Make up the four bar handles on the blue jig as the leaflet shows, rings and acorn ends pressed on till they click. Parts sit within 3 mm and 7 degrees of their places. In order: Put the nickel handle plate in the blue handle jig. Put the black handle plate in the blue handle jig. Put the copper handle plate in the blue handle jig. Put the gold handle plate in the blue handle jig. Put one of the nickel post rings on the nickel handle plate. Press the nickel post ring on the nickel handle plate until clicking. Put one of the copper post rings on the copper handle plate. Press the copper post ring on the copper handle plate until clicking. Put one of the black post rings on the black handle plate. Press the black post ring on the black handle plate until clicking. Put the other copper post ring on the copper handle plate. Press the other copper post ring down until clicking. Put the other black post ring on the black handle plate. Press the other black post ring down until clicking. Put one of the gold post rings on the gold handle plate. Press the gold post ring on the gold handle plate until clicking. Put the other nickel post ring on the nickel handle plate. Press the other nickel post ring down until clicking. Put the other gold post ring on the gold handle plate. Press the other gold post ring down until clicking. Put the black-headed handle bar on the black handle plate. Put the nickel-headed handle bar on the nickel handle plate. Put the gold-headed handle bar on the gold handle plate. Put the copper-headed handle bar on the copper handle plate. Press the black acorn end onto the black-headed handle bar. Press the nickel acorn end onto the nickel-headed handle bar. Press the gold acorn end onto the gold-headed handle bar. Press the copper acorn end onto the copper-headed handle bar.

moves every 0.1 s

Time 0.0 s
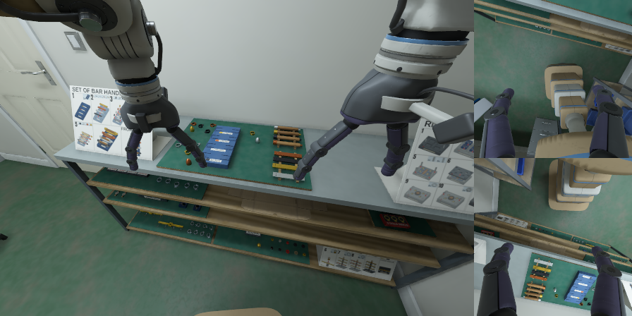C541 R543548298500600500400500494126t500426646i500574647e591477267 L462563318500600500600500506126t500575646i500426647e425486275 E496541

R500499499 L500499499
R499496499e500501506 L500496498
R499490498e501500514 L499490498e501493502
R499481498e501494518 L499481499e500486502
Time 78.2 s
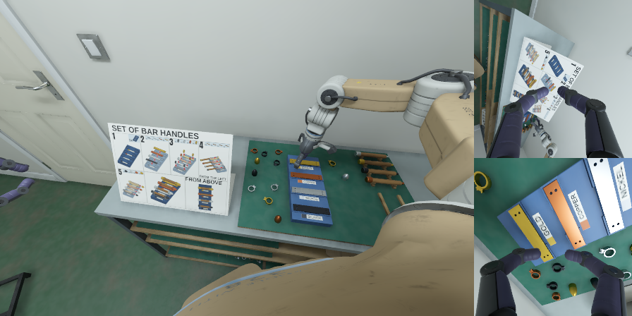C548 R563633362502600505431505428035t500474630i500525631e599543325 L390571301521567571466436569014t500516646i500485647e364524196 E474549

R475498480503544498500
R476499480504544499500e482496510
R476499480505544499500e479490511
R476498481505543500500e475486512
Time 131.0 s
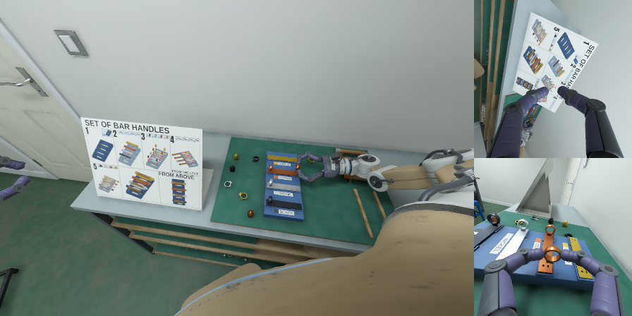C548 R557632354404523517514484598023t500479630i500519630e614570301 L390568301521567571466436569014t500516646i500485647e364523196 E474549

R497505493i500494498
Rt500503499i500496499
Rt500502499i500497499
hold
hold
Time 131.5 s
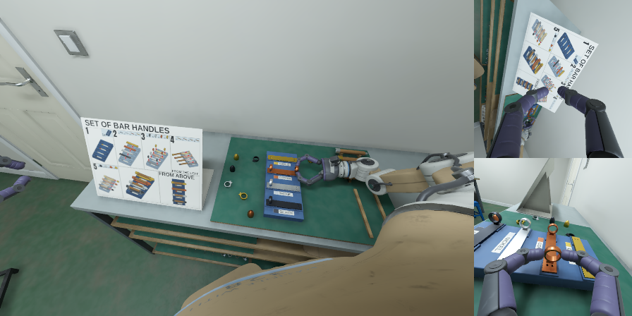C548 R557633353404522517514483598024t500479630i500519630e614572301 L390568301521567571466436569014t500516646i500485647e364523196 E474549

hold
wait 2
R501500499505500500500
R501501499509499499500
R501501498507499499500
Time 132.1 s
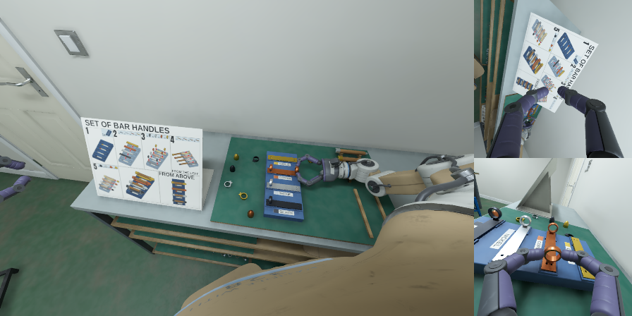C548 R557633353404521518513477597024t500479630i500519630e613573300 L390568301521567571466436569014t500516646i500485647e364523196 E474549

R500500499
R500500499
R500500499
R500501499
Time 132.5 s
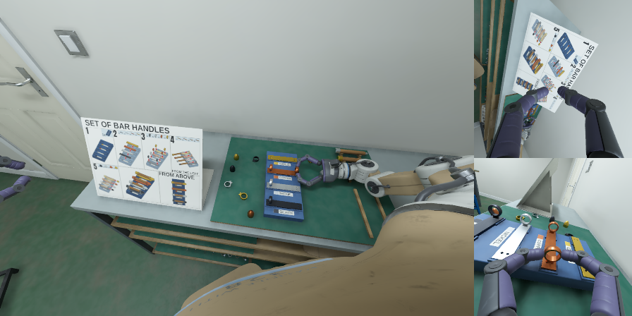C548 R557634353404521518513475596024t500479630i500519630e613574300 L390568301521567571466436569014t500516646i500485647e364523196 E474549

R500501499
hold
hold
Rt500503499i500495498
Ri500494498
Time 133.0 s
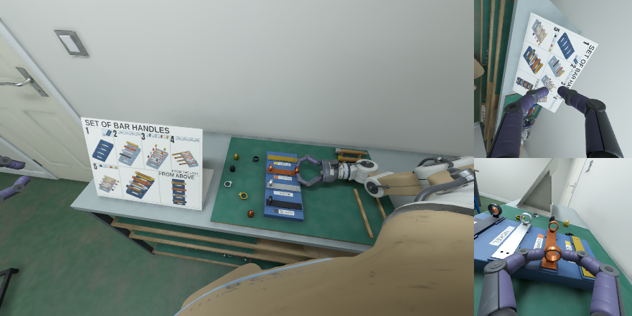C548 R557635353404521518513475596024t500479630i500520630e612574300 L390568301521567571466436569014t500516646i500485647e364523196 E474549

Rt500504498i500493497
Ri500492497
Rt500503499i500494498
Rt500501500i500498499
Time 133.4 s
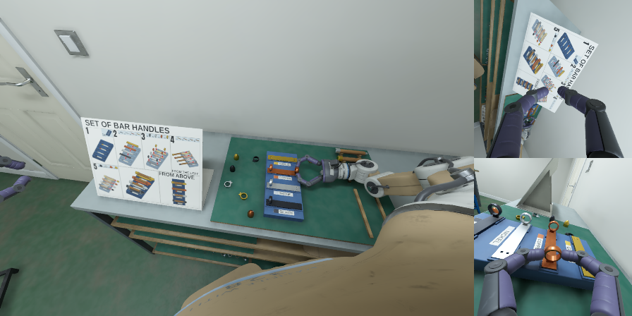C548 R557635353404521518513475596023t500479630i500519630e612574300 L390568301521567571466436569014t500516646i500485647e365523196 E474549

R500499499501500501500t500499500i500501500
Rt500496500i500503500
R500498499t500497500i500503500
R500493499
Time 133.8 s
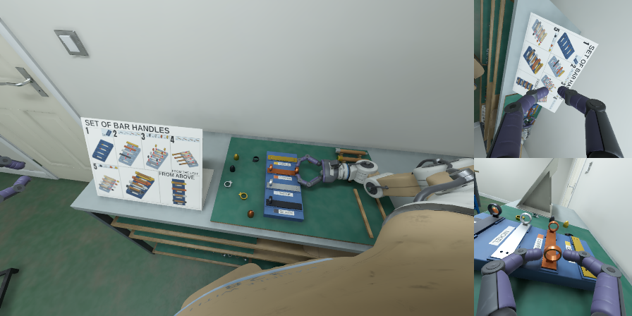C548 R557635353404521519513475596029t500476630i500522631e612575300 L390568301521567571466436569014t500516646i500485647e364523196 E474549

R499487499497500500500
R497486500486501502500e510483502
R496488501476501504500t500507500i500495500e507487501
R497492500480500503500e504493501
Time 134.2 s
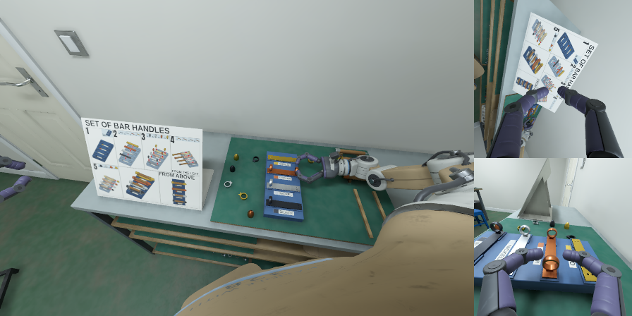C548 R556630354403521515515497599025t500480630i500521631e615570300 L390569301521567571466436569014t500516646i500485647e364524196 E474549

R499495500491500501500i500495500
Rt500502500i500495500
R500498499t500501500i500495500
Rt500502500i500495500
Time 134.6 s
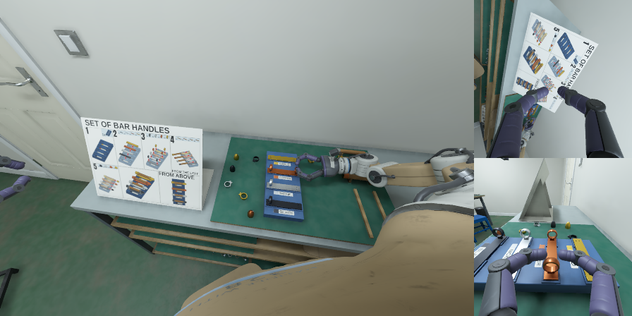C548 R556629354403521514515500599015t500483630i500515631e616568300 L390568301521567571466436569014t500516646i500485647e364523196 E474549

R500500498t500503500i500495500
R500501499t500504500i500495500
R500501499t500504500i500495500
R500502499t500504500i500495500
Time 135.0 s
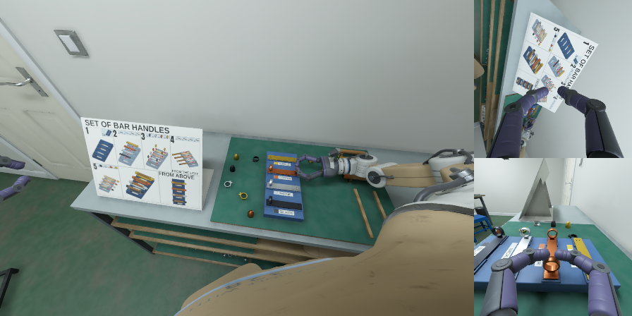C548 R556630354403521514515500599005t500488630i500509631e616569300 L390568301521567571466436569014t500516646i500485647e364523196 E474549

R501503498t500504500i500495500
R501504499t500502498i500496497
R501506499t500508494i500486490
Rt500514489i500478482
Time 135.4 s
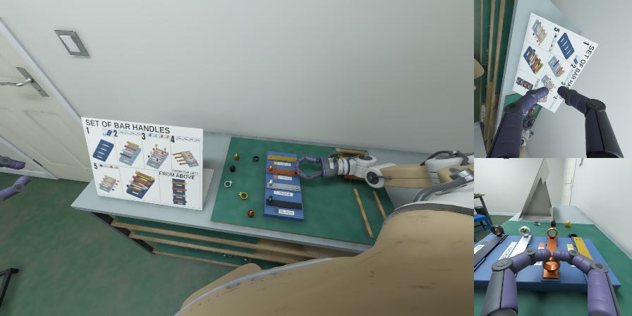C548 R556631354403521514514500599001t500489629i500507629e615570301 L390568301522567571466436569014t500516646i500485647e365523197 E474549

Rt500516488i500475480
Rt500516489i500476482
Rt500515491i500478484 L502498500
R503505498i500479484
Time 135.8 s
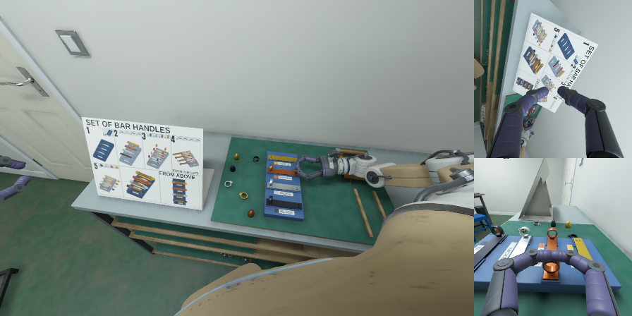C548 R556631355403521514514499599000t500492627i500503628e615570301 L390569301522567571466436569014t500516646i500485647e365523197 E474549

R502500498t500508495i500487490
R501494498t500495501i500505499
R501490499t500485503i500519503
R500486499t500494502i500510503
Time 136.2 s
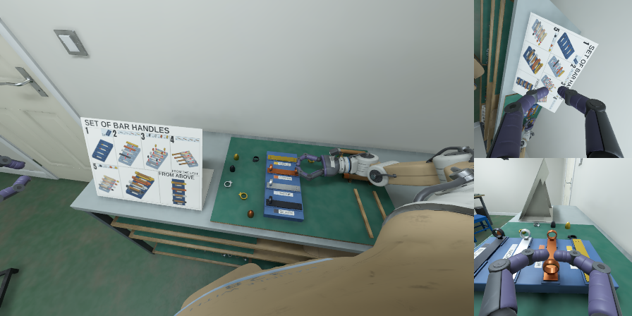C548 R556628354403521514515500599013t500483630i500513629e617567300 L390568301521567571466436570014t500516646i500485647e364523196 E474549

R499481499501500500500t500488502i500517503
R497476500503499499500
R496478501509497496500t500492500
R495483502516495492500
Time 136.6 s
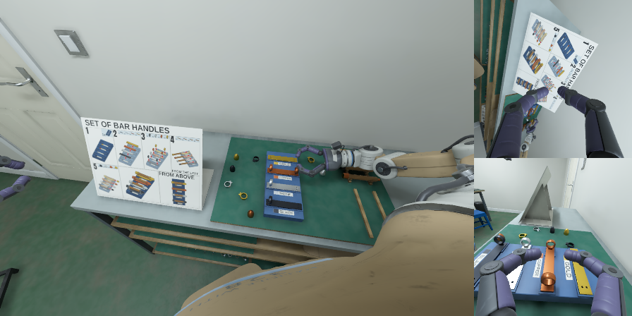C548 R555621355404524514512491599034t500474630i500525631e620559301 L390568301521567571466436569014t500516646i500485647e364523196 E474549

R492486505523492489500
R489487507527490486500
R485488510532487483500
R482491511534484481500
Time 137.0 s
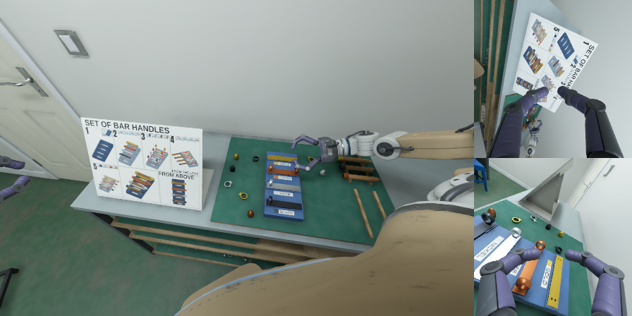C548 R549617359408538512492451587036t500473630i500525631e622550303 L390568301521567571466436569014t500516646i500485647e364523196 E474549

R480494512535481481500
R479495513535479481500
R479496513533478481500
R478497514533475481500
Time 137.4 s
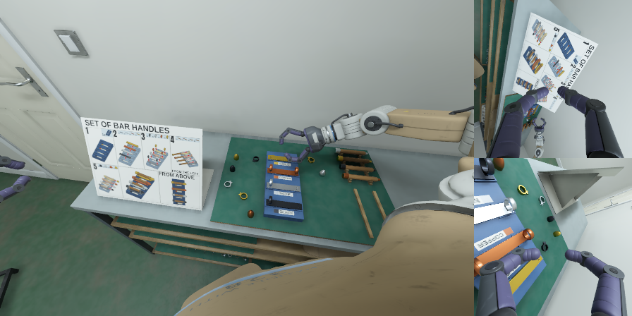C548 R542616364416554510459426553036t500473630i500525631e618548308 L390568301521567571466436569014t500516646i500485647e365523196 E474549

R478497513531473482500
R479497513530472482500
R479498513529471483500
R478499513528469483500
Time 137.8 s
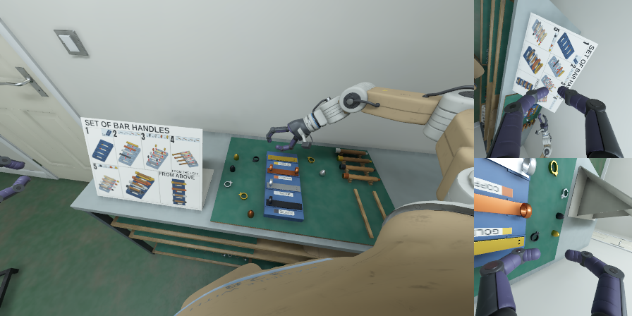C548 R532616370430571506429431489036t500473630i500525631e609547317 L390568301521567571466436569014t500516646i500485647e365523196 E474549

R479502512525469483500
R480505512524467483500
R483511510522466484500
R486516508521464485500
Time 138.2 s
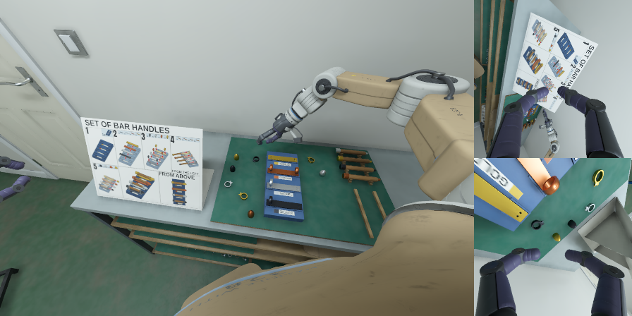C548 R525620375446584502435460435036t500473630i500525631e594545328 L390568300521567571466436569014t500516646i500485647e365523196 E474549

R490519505519463486500
R493521503518462486500
R495522502516462486500
R496521501514463486500
